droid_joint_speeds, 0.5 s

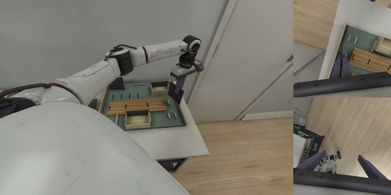R joints 124 80 -93 117 -70 114 -114, 330 -381 1121, 0 0 -100, -42 -91 0, 128. L joints 82 29 -76 60 -101 95 -76, 599 241 946, 0 0 -100, -96 27 0, 4. Torso joints 390. Base. Head 43 45. Camera 130 55 1361, 52 48 -71, 68 -73 0

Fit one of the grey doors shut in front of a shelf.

[0.00, 0.00, 0.00, 0.00, 0.00, 0.00, 0.00, 0.00, -0.07, 0.64, 0.11, 0.95, 0.14, 0.15, 0.65, 1.00, 0.000, 0.000, 0.000, 0.000, 0.00, 0.00]
